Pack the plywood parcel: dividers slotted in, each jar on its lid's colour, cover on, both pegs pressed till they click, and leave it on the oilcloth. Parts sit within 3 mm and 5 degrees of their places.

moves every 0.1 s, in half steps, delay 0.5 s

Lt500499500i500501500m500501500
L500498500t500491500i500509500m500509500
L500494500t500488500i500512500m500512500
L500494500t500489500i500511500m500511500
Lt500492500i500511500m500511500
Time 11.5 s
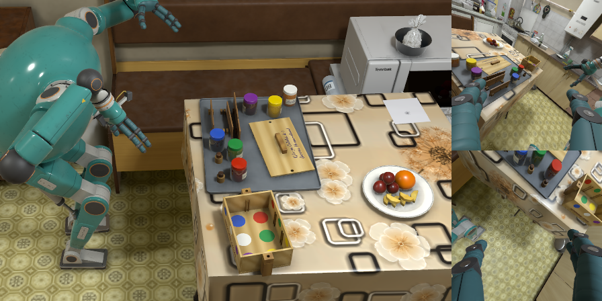C545 R440821577539592502568473432126t500425646i512574647m488574647e373802527 L455800700550531419428463442126t500575645i512426647m488426647e417840795

Lt500494500i500511500m500511500
Lt500494500i500511500m500511500
Lt500494500i500511500m500511500
Lt500493500i500511500m500511500
Lt500492500i500511500m500511500
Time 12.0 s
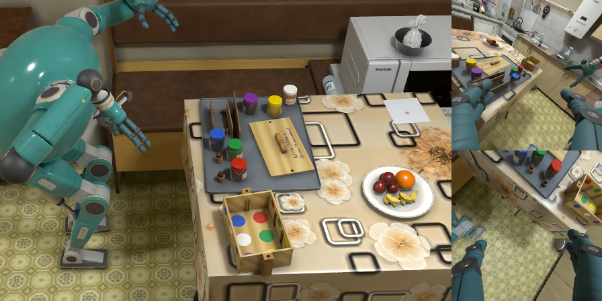C545 R440821577539592502568473432126t500425646i512574647m488574647e373802527 L455800700550531419428463442104t500561646i512441647m488441647e417839795

Lt500492500i500511500m500511500
Lt500491500i500512500m500512500 B500499500
Lt500491500i500512500m500512500 B501496499
Lt500491500i500512500m500512500 B502493498
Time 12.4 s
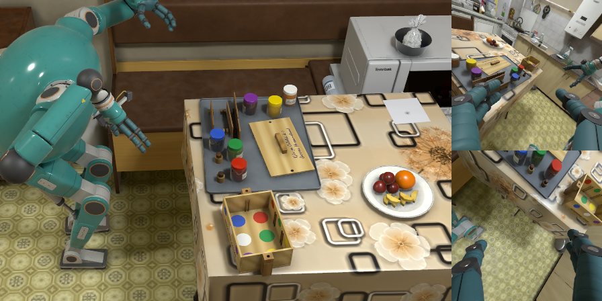C545 R440821577539592502568473432126t500425646i512574647m488574647e373802527 L455800700550530419428463442085t500555646i512453647m488453647e417839795

Lt500489500i500513500m500513500 B502489497
Lt500488500i500513500m500513500 B502486496
Lt500487499i500512499m500512499 B503483494
Lt500487499i500506499m500506499 B504480494
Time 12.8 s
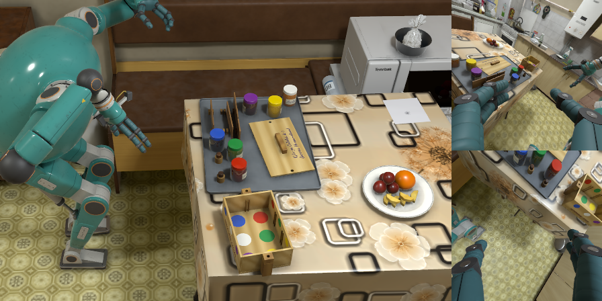C545 R440821576539592501568473432126t500425646i512574647m488574647e373802526 L455800700549530419428463442058t500543646i512468647m488468647e417839794

Lt500487500i500505500m500505500 B504477493
Lt500488500 B505475492
Lt500496499i500506499m500506499 B505473492
Lt500498500i500501500m500501500 B505471491
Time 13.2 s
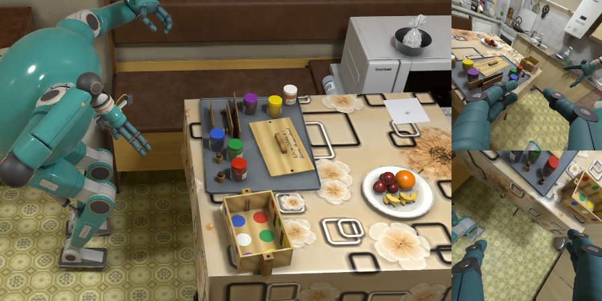C545 R440821569539592501567473431126t500425646i512574647m488574647e373802520 L457800693548530418427463443029t500529646i512483647m488483647e421839788

Lt500498500 B506468490
B506466490
B506465490
B507464489
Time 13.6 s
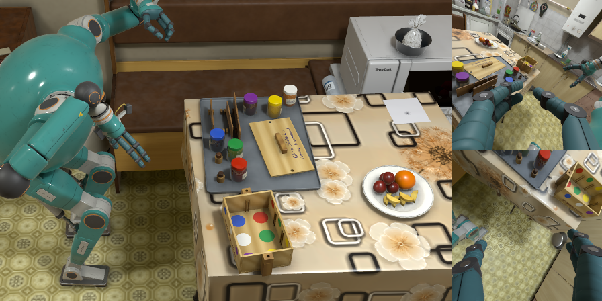C545 R441821557539592500566473430126t500425646i512574647m488574647e372802509 L461800680547530417426463445010t500516645i512488647m488488647e426839776

B507463489
B507462489
B507461488
B507461488
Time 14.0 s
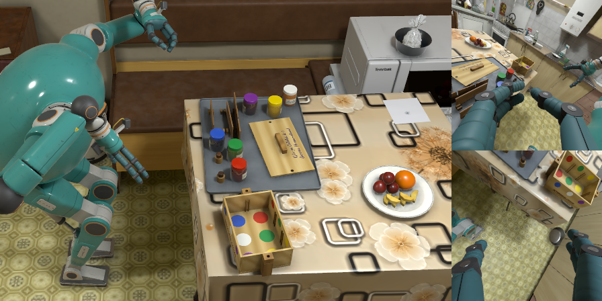C545 R442821542539592499564473428126t500425646i512574647m488574647e371802495 L465800664544530416424463447009t500514645i512488647m488488647e433839759

B507462488
B507462488
B507462489
B507463489
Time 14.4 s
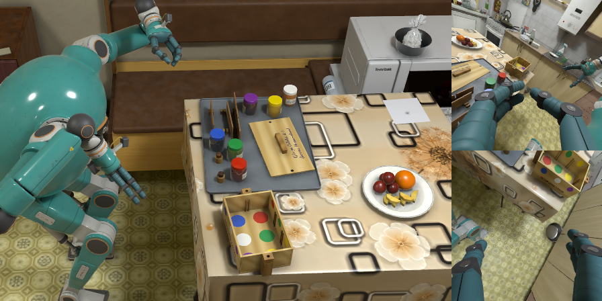C545 R442821520539592498561473425126t500425646i512574647m488574647e369802478 L469800642541530414422463450008t500514645i512488647m488488647e441839740

B506465489
B506466490
B506468491
B506470491
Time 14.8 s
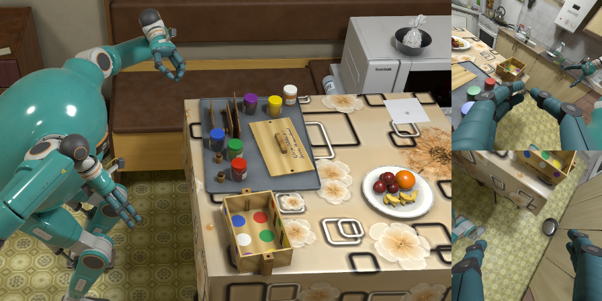C545 R441821501539592496558473423126t500425646i512574647m488574647e367802461 L473800621538530413420463453008t500514645i512488647m488488647e448839720

B505472491
B504474492
B504477493
B504480494
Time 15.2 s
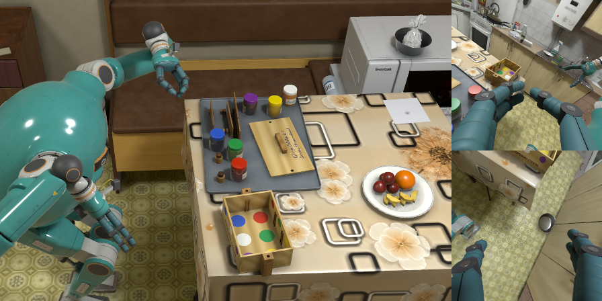C545 R440821485538592495556473422126t500425646i512574647m488574647e365802446 L475800605535530412419463455008t500514645i512488647m488488647e454839703

L501500502 B504483495
B503486496
B502489496
B501492497
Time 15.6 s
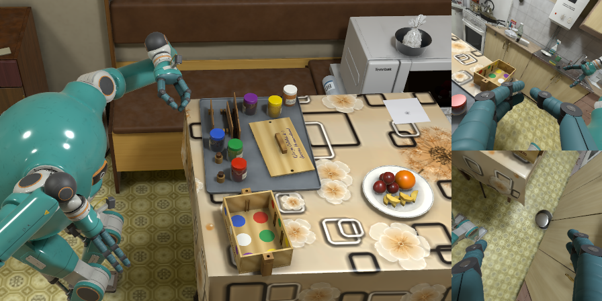C545 R438821471538592494554473420126t500425646i512574647m488574647e362802435 L477800590533531411418463457008t500514645i512488647m488488647e458839689

B501495499
hold
hold
hold
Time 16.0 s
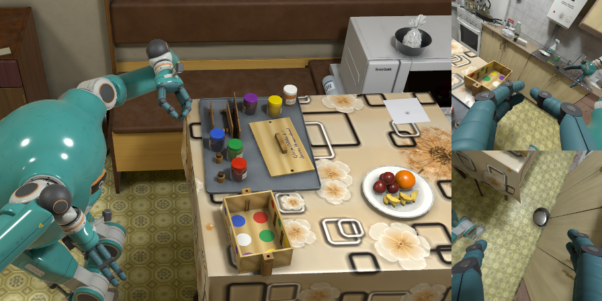C545 R437821463538592494553473419126t500425646i512574647m488574647e361802428 L478800581532531410417463458008t500514645i512488647m488488647e460839681

hold
hold
hold
L503500500
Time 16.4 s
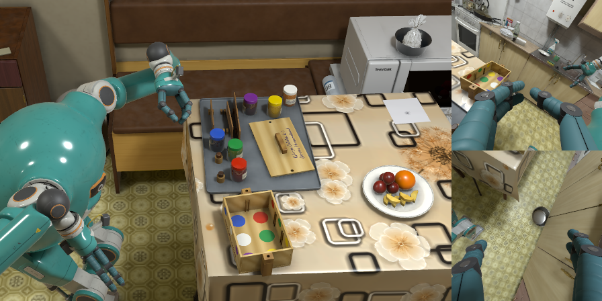C545 R437821461538592494552473419126t500425646i512574647m488574647e361802427 L478800579531530410417463458008t500514645i512488647m488488647e460839680

L506502498503502500500
L510506497507504499500
L518510496512504498500
L525514496514504499500
L530516496516506498500
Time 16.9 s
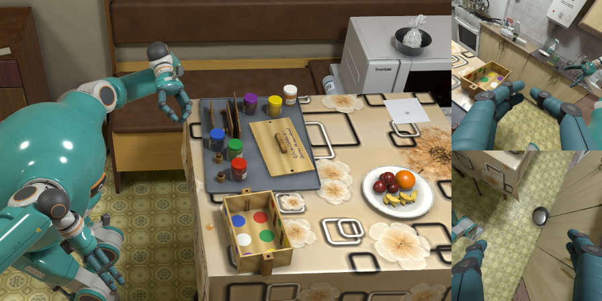C545 R437821461538592493552473419126t500425646i512574647m488574647e361802427 L478800579531530410417463458008t500514645i512488647m488488647e460839680

L536520497519508498500
L540524499522510498500e513472494
L544528501524512499500e513466494
L548534503527512499500e513464494
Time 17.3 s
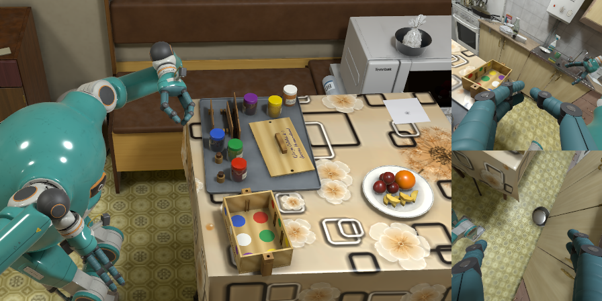C545 R437821461538592493552473419126t500425646i512574647m488574647e361802427 L481801579529536411416466458008t500514645i512488647m488488647e462836679

L552538507529512498500e512462496
L555540515530514499500e510458497
L557542521530516499500e511458494
L559544530530516499500e508460497
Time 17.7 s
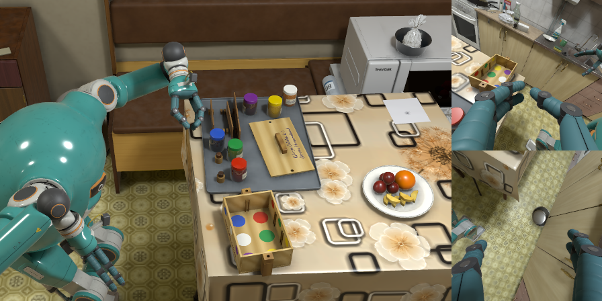C545 R437821461538592493552473419126t500425646i512574647m488574647e361802427 L490807578523551417412474460008t500514645i512488647m488488647e465831678

L558544541530516502500e504458499
L555544551530514502500e503456498
L554540562528514503500e498456501
L552538571524514504500e499456498
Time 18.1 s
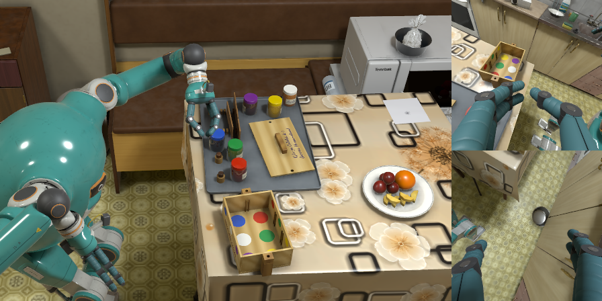C545 R437821461538592493552473419126t500425646i512574647m488574647e361801427 L501816581516566427408482464008t500514645i512488647m488488647e468822677

Re496496501 L548534580522514505500e496462501
Re498496501 L543528586519514505500e494460502
L535526592518512506500e490466503
L530518596515510506500e490466503
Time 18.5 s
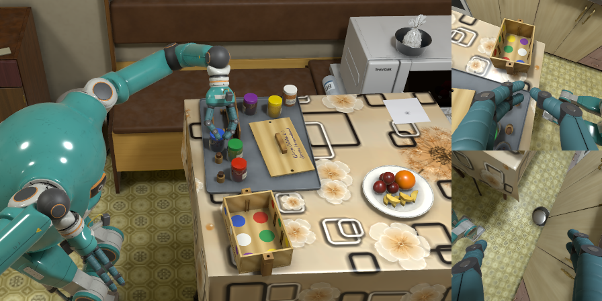C545 R437821461538592493552473419126t500425646i512574647m488574647e361802427 L515827593505583444404488474008t500514645i512488647m488488647e469813676

L521514598511508507500e487470506
L516510597508506504500e488472507
L508506593507506505500e485474507
L504502589504506505500e487478506
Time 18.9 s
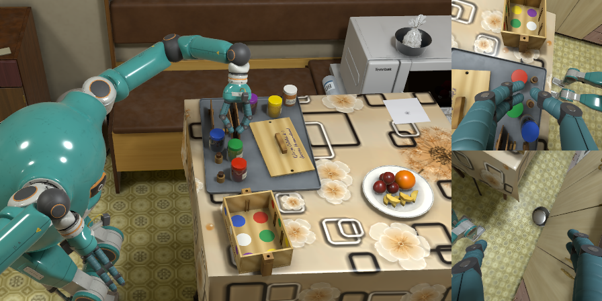C545 R437821461538592493552473419126t500425646i512574647m488574647e361801427 L524834612496590457403487482008t500514645i512488647m488488647e467804677

L500500584502504503500e485482507
L495498578502504503500e489488506
L492498567e489488506
L492498557501502502500e491488505
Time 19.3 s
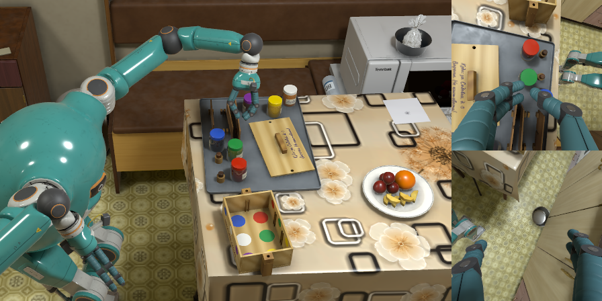C545 R437821461538592494552473419126t500425646i512574647m488574647e361801427 L527836633490592463402484486008t500514645i512488647m488488647e464798678

L492496547498502501500e492488503
L493498536
L496498527
L498500517
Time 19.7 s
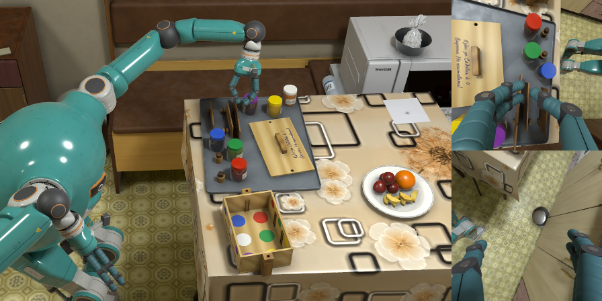C545 R437821461538592493552473419126t500425646i512574647m488574647e361802427 L527836649487592464402482489008t500514645i512488647m488488647e461795680

hold
hold
L499518498
L499540498
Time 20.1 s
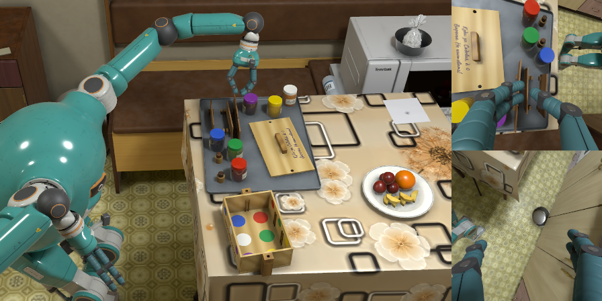C545 R437821461538592494552473419126t500425646i512574647m488574647e361801427 L525835659486592464402481490008t500514645i512488647m488488647e460794680

L500562500
L500574500
L498568501
L500552500
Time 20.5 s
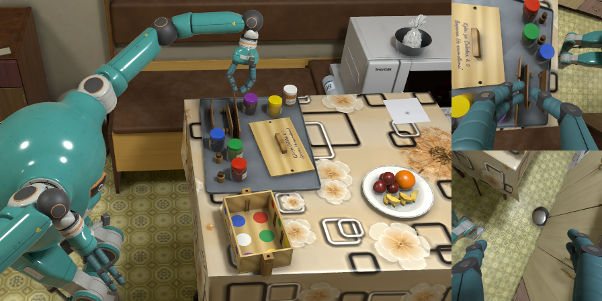C545 R437821461538592494552473419126t500425646i512574647m488574647e361801427 L525836660486592464402481490008t500514645i512488647m488488647e459794681

L500536500
L500526500
hold
L500504500
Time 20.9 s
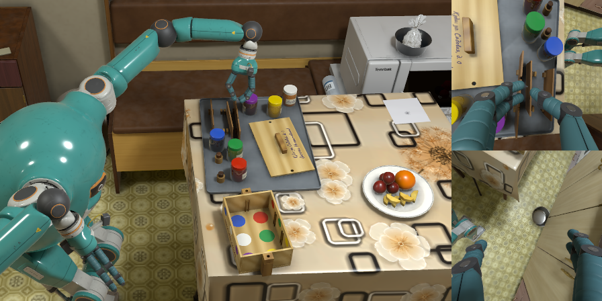C545 R437821461538592494552473419126t500425646i512574647m488574647e361801427 L525850660485592464402481490008t500514645i512488647m488488647e458798683

hold
hold
L501510502e503496498
L503520500500502500500
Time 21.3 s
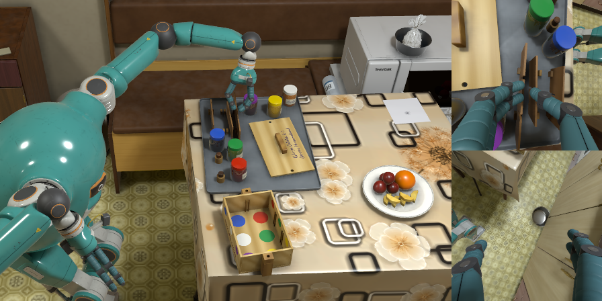C545 R437821461538592494552473419126t500425646i512574647m488574647e361801427 L525857660486592464402481490008t500514645i512488647m488488647e458800683

L503522500
L501524502
L500522500
L500518500
L500510500
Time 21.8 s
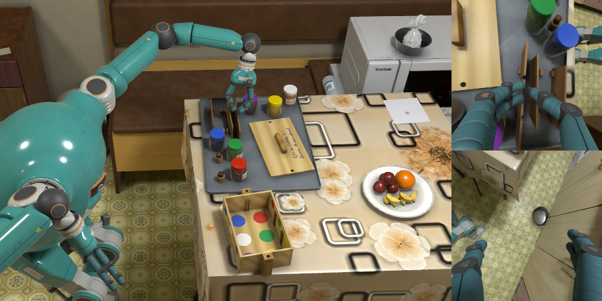C545 R437821461538592494552473419126t500425646i512574647m488574647e361801427 L525859660485592464402481490008t500514645i512488647m488488647e459800683

L500504500
hold
Lt500495500i500505500m500505500
hold
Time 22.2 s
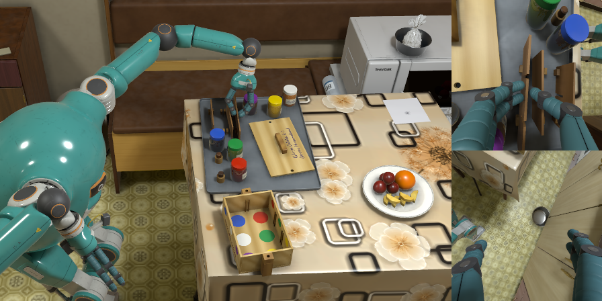C545 R437821461538592493552473419126t500425646i512574647m488574647e361801427 L525864660485592464402481491008t500514645i512488647m488488647e460801683

Lt500495500i500506500m500506500
Lt500496498i500503498m500504498
Lt500487493i500510495m500512494
Lt500478487i500516491m500518490
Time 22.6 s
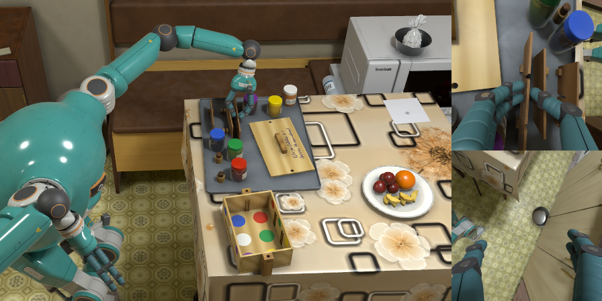C545 R437821461538592493552473419126t500425646i512574647m488574647e361801427 L525865660485592464402481491007t500513645i512489647m488489647e460801683

L499498498500500497500t500476485i500518490m500520489
L499494498501500492500t500477486i500518491m500520490
L497490500502500483500
L496486501503498478500
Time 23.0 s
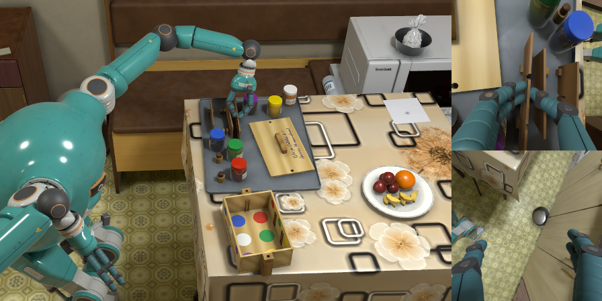C545 R437821461538592493552473419126t500425646i512574647m488574647e361801427 L525865660485592464402481491000t500510645i512493646m488491647e460801683

L496486501502498473500
L494486499502500473500
L497484500501500482500
L500480500
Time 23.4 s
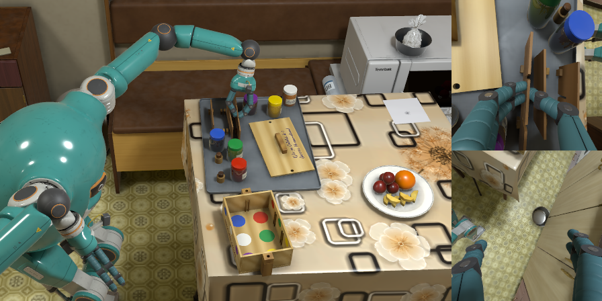C545 R437821461538592493552473419126t500425646i512574647m488574647e361801427 L525864660490593465401486491000t500508644i512494646m488492646e456800685

L500484500
L498492501
hold
hold
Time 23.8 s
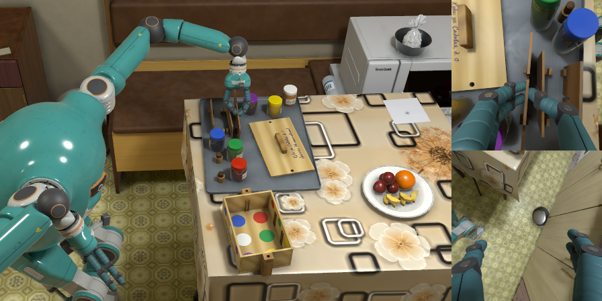C545 R437821461538592494552473419126t500425646i512574647m488574647e361801427 L525861660508594466401505490000t500508644i512493646m488492646e446797690

hold
L502476499502500499500t500479488i500519490m500520489
L500448497
L500424484
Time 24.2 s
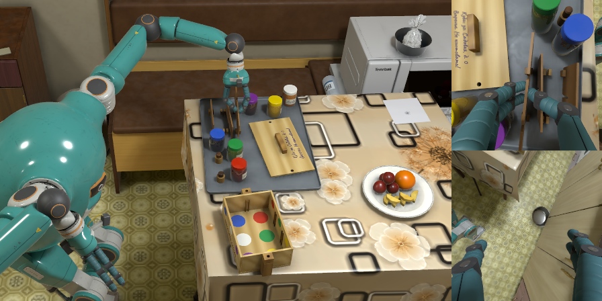C545 R437821461538592493552473419126t500425646i512574647m488574647e361801427 L525858660509594466401506490000t500507644i512493646m488492646e445797690

L501410469
L505418445500498500500
L509436421500494500500
L510462403e531486478
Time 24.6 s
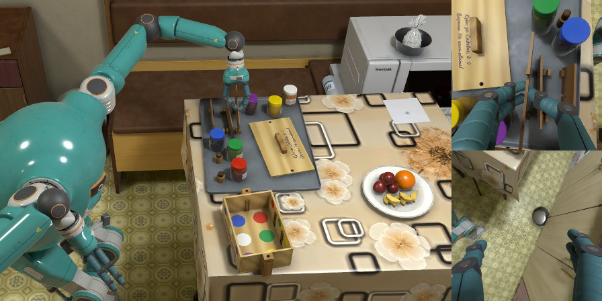C545 R437821461538592493552473419126t500425646i512574647m488574647e361801427 L525851660510594467401507490000t500508644i512493646m488492646e445796690

L509484396500496500500
L510494390499496498500
L511500392497496500500
L510500393497496500500
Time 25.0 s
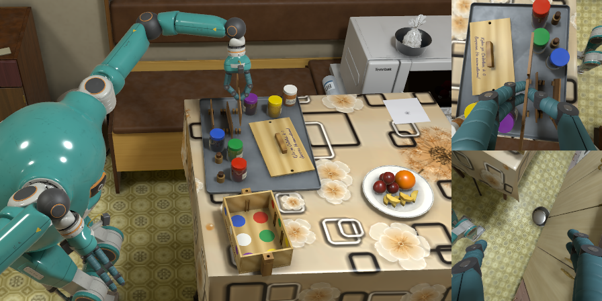C545 R437821461538592493552473419126t500425646i512574647m488574647e361801427 L526835648511594467401507488000t500508644i512493646m488492646e448794688

L510500393499496498500
L511500392500496500500e550486450
L511500392500496500500
L510498393499496498500
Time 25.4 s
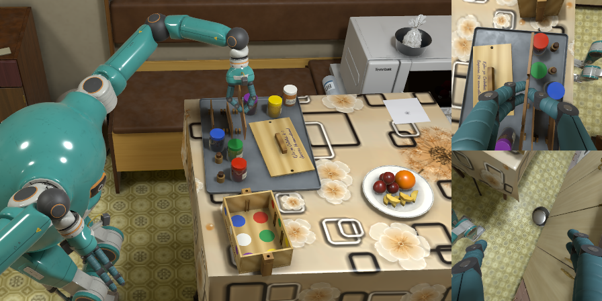C545 R437821461538592493552473419126t500425646i512574647m488574647e361802427 L528833625512593467401507485000t500508644i512493646m488492646e457792682

L510500393
L511500392499496498500
L511500392e543490425
L510498393500496500500e539488418
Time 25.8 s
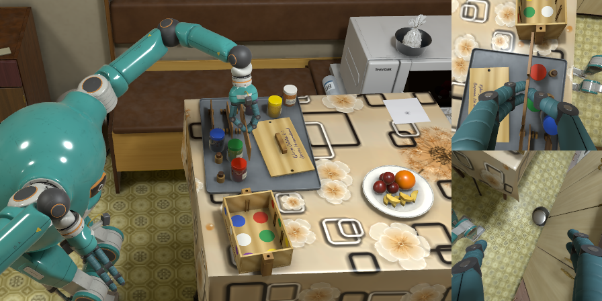C545 R437821461538592493552473419126t500425646i512574647m488574647e361801427 L530833601513593467402507482000t500508644i512493646m488492646e468790671

L510498393499496498500e534490417
L511500392499496498500
L511500392499496498500t500480489i500520489m500521489
L510500393499496498500
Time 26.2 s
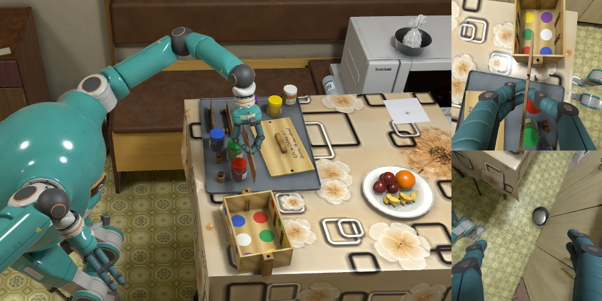C545 R437821461538592493552473419126t500425646i512574647m488574647e361801427 L532833577515593467402508479000t500508644i512493646m488492646e479788655

L511500394499496498500
L509506399
L508514410500496500500
L505524445
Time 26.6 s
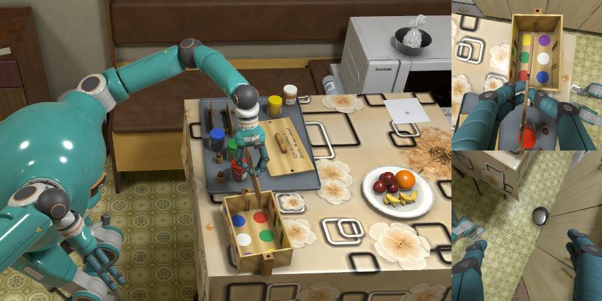C545 R437821461538592493552473419126t500425646i512574647m488574647e361801427 L535833549516593467403508476000t500508644i512493646m488492646e486787635

L502530480500498497500
L502526499
L501518502
L501510502
